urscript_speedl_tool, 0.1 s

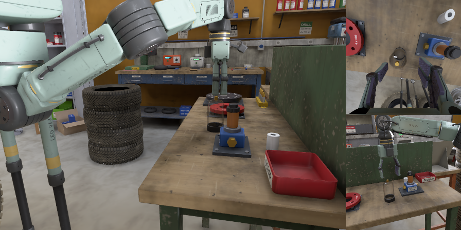R 146 126 776, 0 100 0, -7 0 -100, 74. Camera 1157, -1 27 96, 100 2 0

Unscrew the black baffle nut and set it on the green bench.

speedl(in_tool([0.072, 0.142, -0.047, 0.01, 0.01, 2.01]), a=5)
rq_move(98)
